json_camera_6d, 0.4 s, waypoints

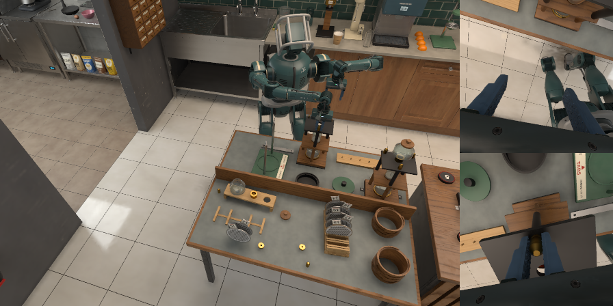R 514 -144 1707, 4 70 72, -95 -19 24, 17. L 632 -342 1815, 4 69 72, -97 -15 20, 79. Base. Camera 1480, -5 -69 -73
{"right": {"position": [0.514, -0.144, 1.707], "rotation": [-0.301, 0.692, -0.656, -0.953, -0.189, 0.238], "gripper": 0.017}, "left": {"position": [0.632, -0.342, 1.815], "rotation": [-0.247, 0.705, -0.664, -0.968, -0.148, 0.203], "gripper": 0.079}, "base": [0.000, 0.000, 0.000]}

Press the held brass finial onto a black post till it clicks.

{"right": {"position": [0.514, -0.143, 1.708], "rotation": [-0.301, 0.692, -0.656, -0.953, -0.189, 0.237], "gripper": 0.001}, "left": {"position": [0.632, -0.344, 1.815], "rotation": [-0.254, 0.702, -0.665, -0.966, -0.148, 0.212], "gripper": 0.079}, "base": [0.000, 0.000, 0.000]}
